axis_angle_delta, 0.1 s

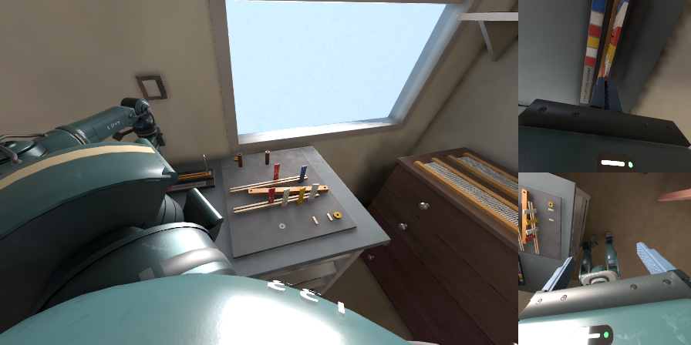R 390 -146 473, 0 0 -100, 0 -100 0, 110. L 165 707 130, -2 1 -100, 51 86 0, 3. Base. Head 47 42. Camera 86 61 549, 51 54 -67, 73 -68 0

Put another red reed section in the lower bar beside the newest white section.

right position: 0.0 0.0 0.0
left position: -0.1 0.1 -0.5; gripper: 0.0
base: 0.0 0.0 0.0
